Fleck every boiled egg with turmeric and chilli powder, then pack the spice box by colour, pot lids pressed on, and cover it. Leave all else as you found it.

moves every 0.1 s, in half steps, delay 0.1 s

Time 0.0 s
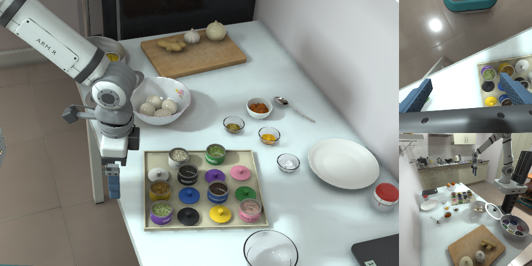C542 R475711445500600499498501600110e396601457

hold
B501500503
B504500510
B507500521
B511500536
R500500502 B514501550
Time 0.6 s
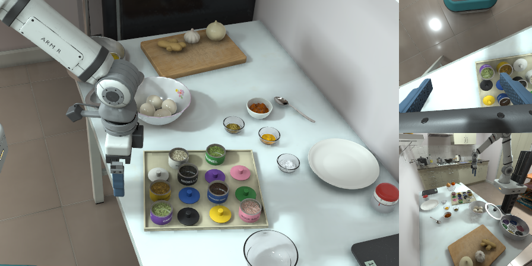C542 R477711448500600499496501600110e398601458

B518502562
B521502573
R500500502 B524504583
B526505591
B528505597
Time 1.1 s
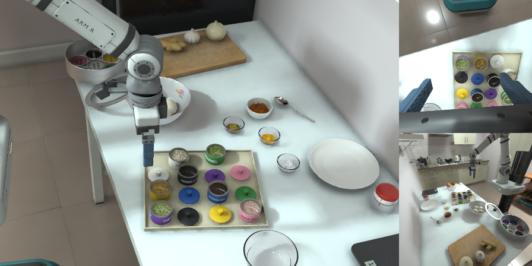C542 R488711473500600499478501597110e408601466

R498498500 B529508599
B531510599
B529509595
B530511592
B530515585
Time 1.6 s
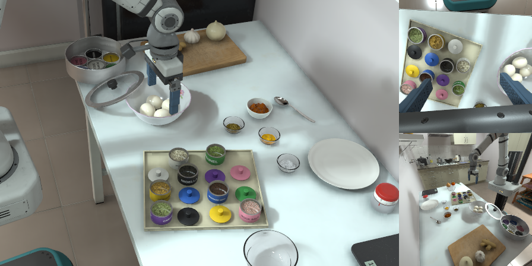C542 R494710515500600500448501585110e419601484

B526513583
B523515577
B525521556
B522521552
R501500494 B520520550
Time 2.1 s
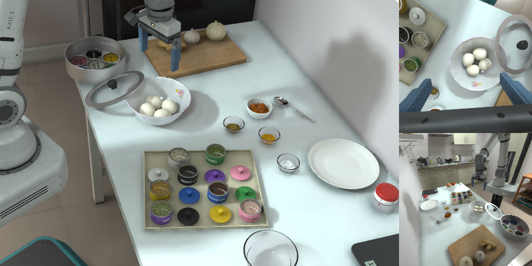C542 R488711556500600499426501567110e426601504

B519524538
B516524531
B512524523
B509525509
R500500500
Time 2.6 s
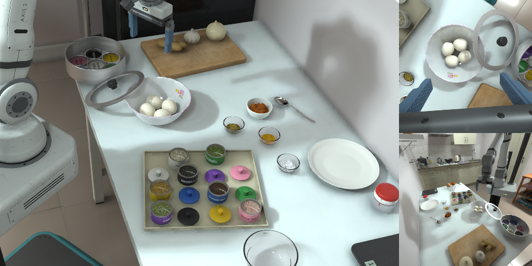C542 R482710572501600500417501556110e427601514

hold
hold
hold
hold
hold
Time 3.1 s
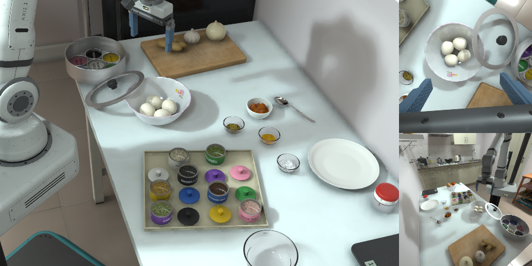C542 R482711572501600500417501556110e427601515

hold
R533512490500498500460 B500500500
R568526479500494500460
R589536470500492500460
R597538469500492500460
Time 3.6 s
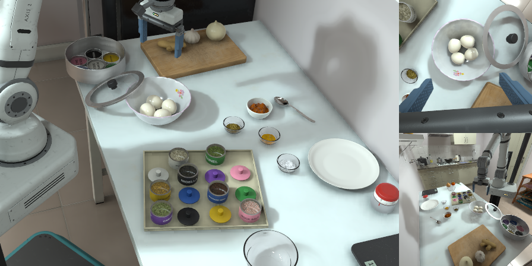C542 R491714569500600500416500554103e432603516

R601540468500492500460
R602540466500492500460
R602540466500492498460
R600540467500492498460
R600540467500492498460
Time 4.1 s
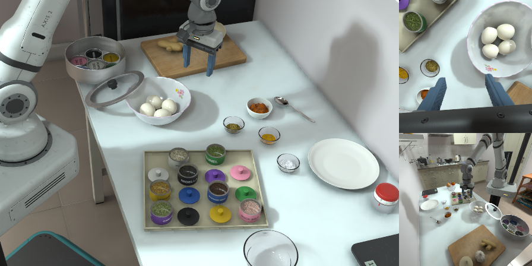C542 R515724562500600500412500548063e451611521

R603540468500492498461
R603538468500492498500
R600540467500492500500
R600540467500492500500
R599544469500492498500
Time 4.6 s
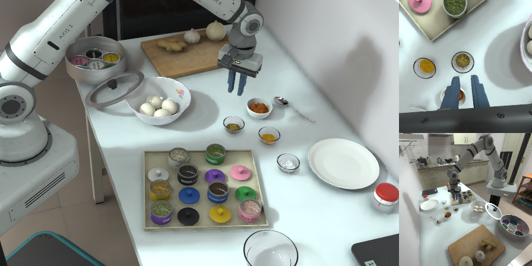C542 R545736552499600500409500540015e471625521

R595550471502492498500
R589558472502494500500
R577558474500494498500
R562552480500494498500
R535530489
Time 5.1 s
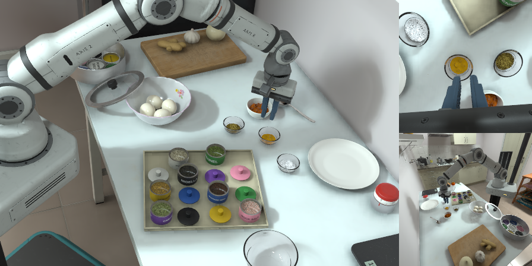C542 R568750544500600500406500534015e488646519

hold
hold
hold
hold
hold
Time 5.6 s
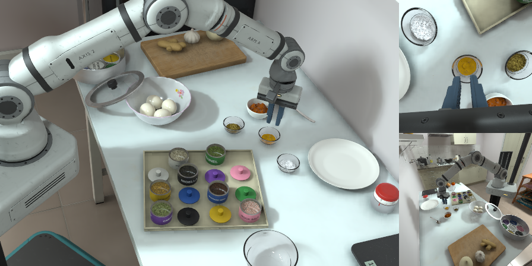C542 R571753543500600500406500534015e492651519

hold
R500498502
hold
hold
hold
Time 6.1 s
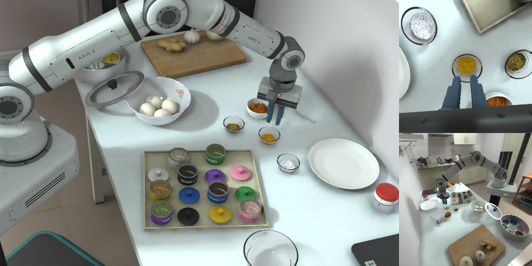C542 R571753544500600500406500534015e491651519

R496524499
R492546497
R494550497
R498538498
R500530500
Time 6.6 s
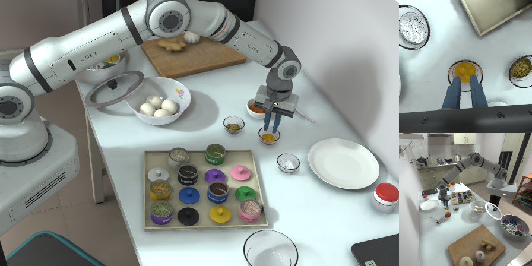C542 R570760543500600500406500534015e493654519

R500528500
R500528500
R500526500
R500516500
R500506500
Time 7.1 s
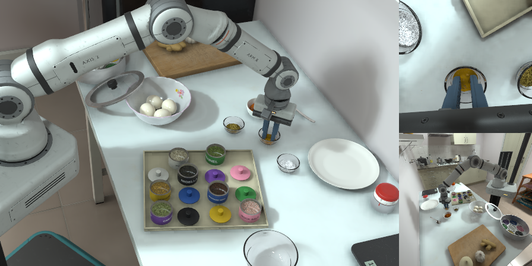C542 R570768543500600500406500534015e495659520

hold
R500500498500500500485
hold
hold
hold
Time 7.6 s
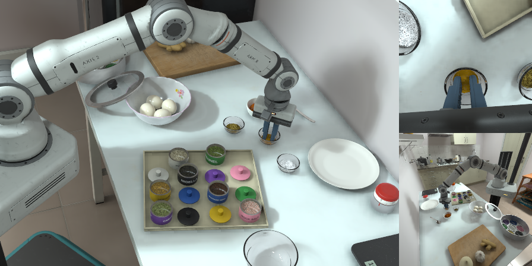C542 R570769543500600500406500534008e495659520

hold
hold
R500496500
R500472500
R500444500500504500500
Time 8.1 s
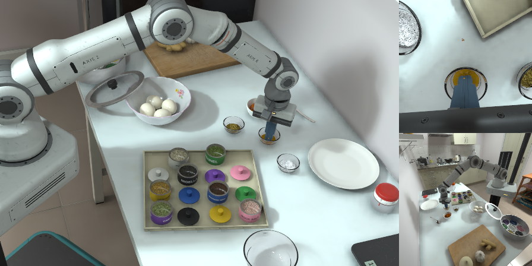C542 R570768543500600500406500534000e495659520

R498418500500514500500
R496408501500526500500
R480414505500532500500
R461432507500534502500
R435460513500536502500
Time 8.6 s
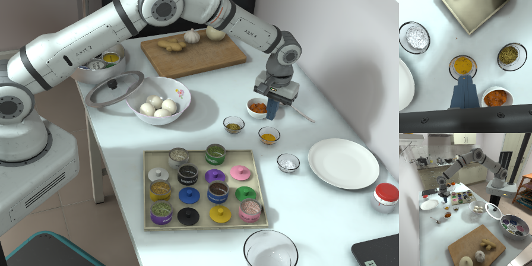C542 R568749544500600500413500548000e489647518

R414484518498536500500
R402496519498536500500
R402498519500536500500
R404500519500536502500
R402498521500536502500
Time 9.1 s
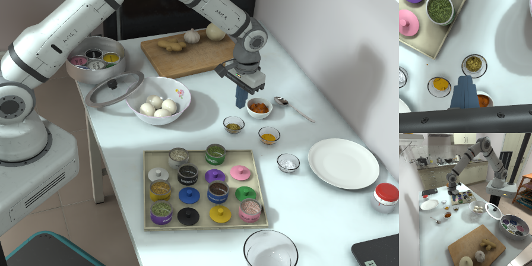C542 R544743548501600500436501577000e475630520

R402498519500536502500
R402498519500536502500
R404498519500536502500
R404498519500536500500
R404498519500536500500
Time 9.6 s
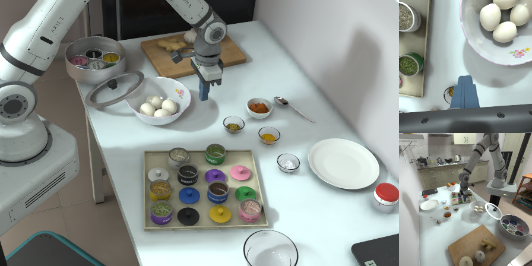C542 R518742554500600500465500594000e461618522

R402498519500536502500
R404498519500538502500
R406498519500536500500
R414498518500532500500
R427498514500528502500
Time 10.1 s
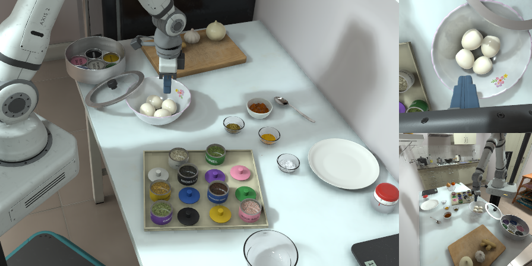C542 R492742559501600500497500600000e447610523

R459498508500516502500
hold
R500502500
R500502500
hold
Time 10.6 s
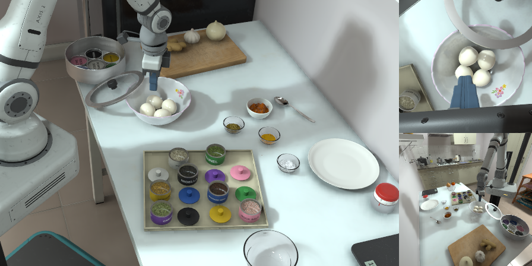C542 R485742560500600500507500600000e442608523

hold
hold
hold
hold
hold
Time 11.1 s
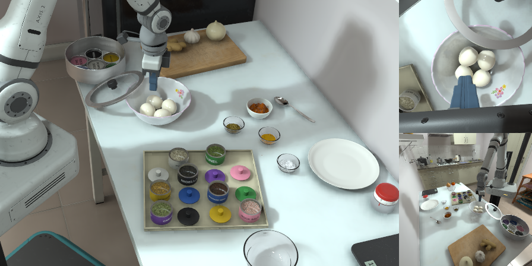C542 R485742560500600500507500600000e442608523

hold
R504500501
R508500503500500500518
hold
hold
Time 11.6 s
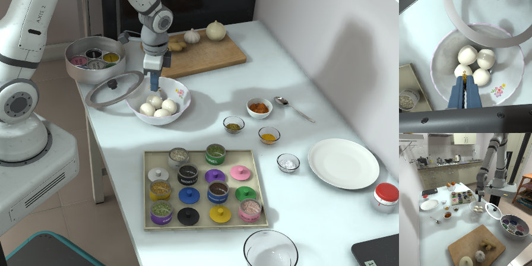C542 R486742561500600500507500600008e442608523

hold
hold
hold
hold
hold
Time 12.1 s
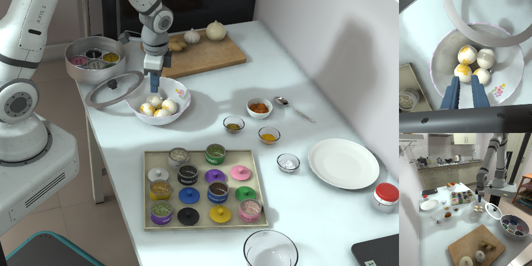C542 R486742561500600500507500600018e442609524

hold
R535500493
R573502486
R598504479
R606504478
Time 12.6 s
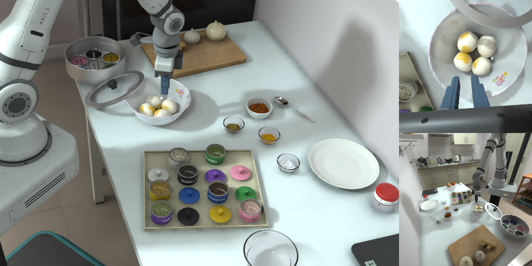C542 R493742559500600500507500600018e446610523

R610502477
R612502477
R612502477
R610502477
R610504477
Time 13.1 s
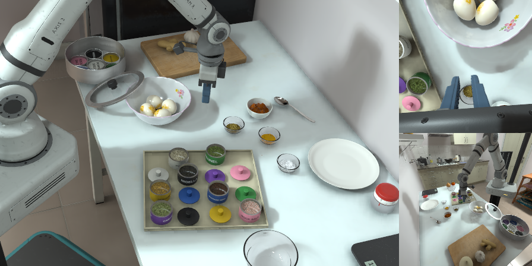C542 R525743553499600500507500600018e462619522

R610504477
R610506477
R608512478
R602532478
R594550481
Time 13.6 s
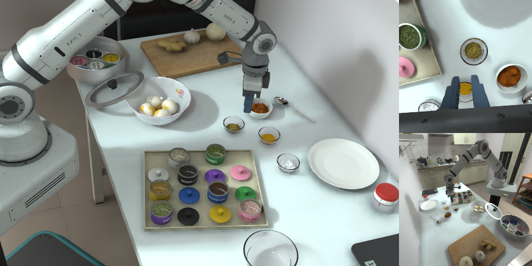C542 R554745547499600500507500600018e479634520

R579558484
R559554488
R533532494
R510512499
hold
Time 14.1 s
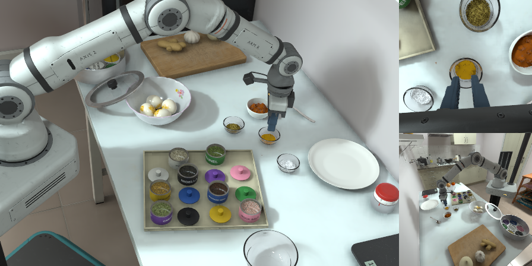C542 R570757543499600500507500600018e492653519

hold
R500516502
R498532502
R498538500
R500534500
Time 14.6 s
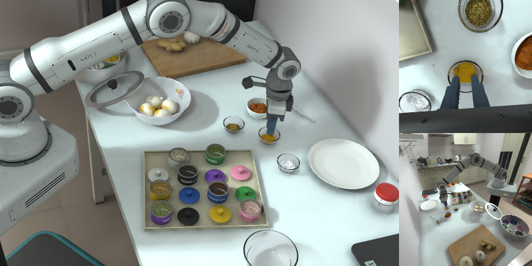C542 R570762544500600500507500600018e493655519

R500532500
R500530500
R500518500
hold
hold
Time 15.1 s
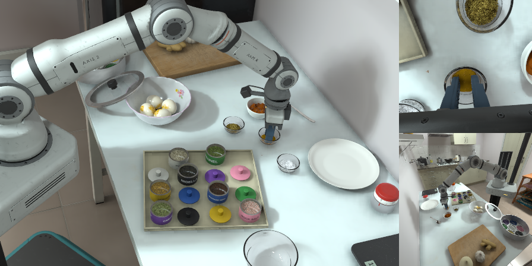C542 R570768544500600500507500600018e495659520

R500498500500500500493
hold
hold
hold
R500500500
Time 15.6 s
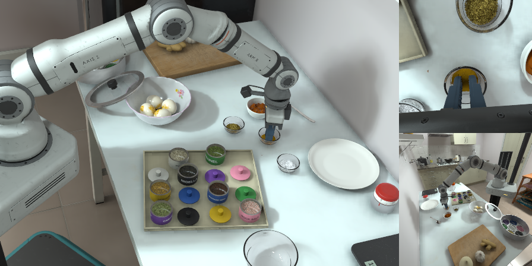C542 R570768544500600500507500600011e495659520

R500504500
R500506500500500500489
R500506500
hold
hold
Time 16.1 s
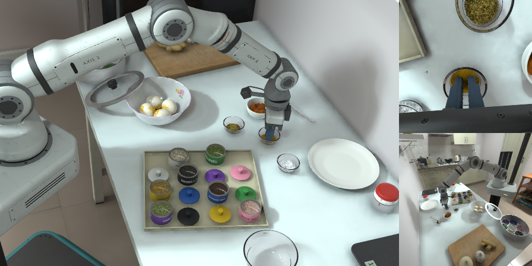C542 R570769544500600500507500600003e495660520

R500494500
R498472500
R498444498
R500418498
R496406501
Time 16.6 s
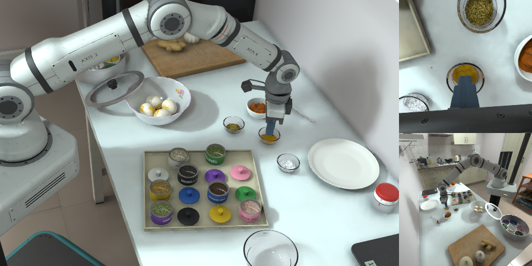C542 R570761544500600500507500600000e493656520

R477412509
R450428519
R425456528
R405482533
R398496536
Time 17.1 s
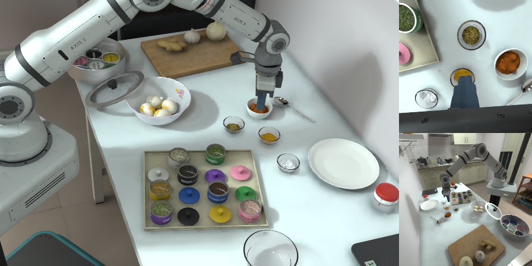C542 R558743548500600500507500600000e483639520

R398498536
R398498536
R396498536
R396498536
R398498536
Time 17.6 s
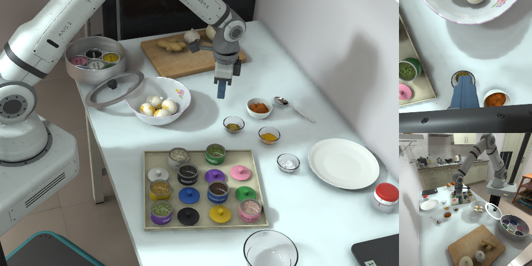C542 R530743558501600500507500600000e468624524

R400498535
R398496536
R398496538
R400498535
R411498532
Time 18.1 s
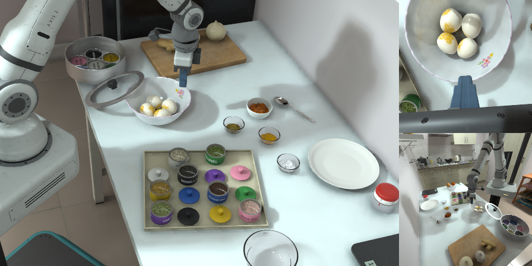C542 R503742568501600500507500600000e453615528

R427498526
R457498514
R486500504
R500500500
hold
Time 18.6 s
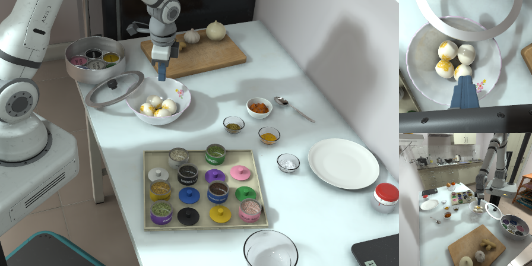C542 R490741572500600500507500600000e445612529

hold
hold
hold
hold
hold
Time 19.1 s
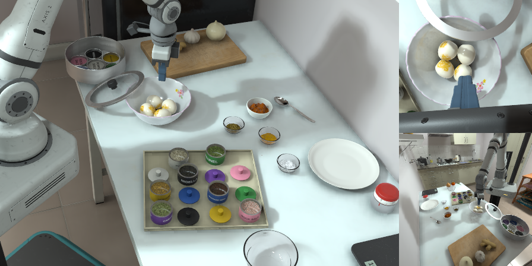C542 R490741572500600500507500600000e445612529

hold
R500500500500500500514
hold
hold
hold
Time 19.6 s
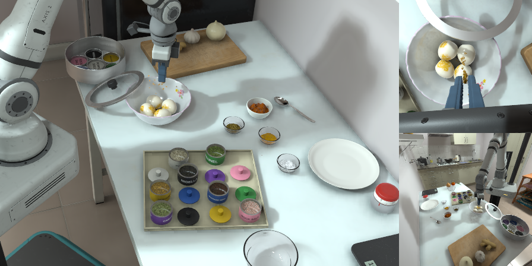C542 R490741572500600500507500600013e445612529

hold
hold
hold
hold
hold
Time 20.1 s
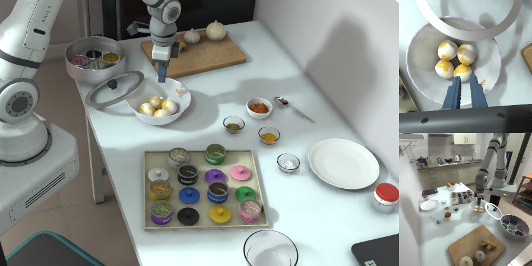C542 R490741572500600500507500600014e445612529

hold
hold
hold
hold
hold
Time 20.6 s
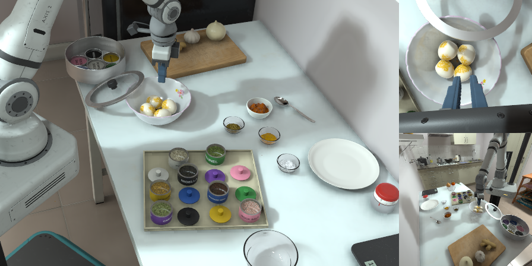C542 R490741572500600500507500600014e445612529

hold
hold
hold
R536502501500492500500
R575502502500484500500
